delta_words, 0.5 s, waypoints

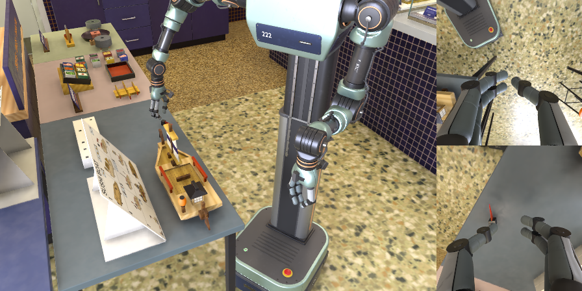R -294 925 1523, -2 100 -3, -45 -3 -89, 39, tips 0 -28 145, 12 27 147, -12 27 146. L 236 830 828, -1 100 0, 46 0 -89, 5, tips 0 12 146, 12 -10 146, -12 -11 146. Base. Camera 1024, -1 59 81, 100 2 0

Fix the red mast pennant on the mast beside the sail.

R right 6 down 31 away 49 ccw 6 close 1t500500500i500500500m500500500 L right 0t500500500i500500500m500501500 B500500500
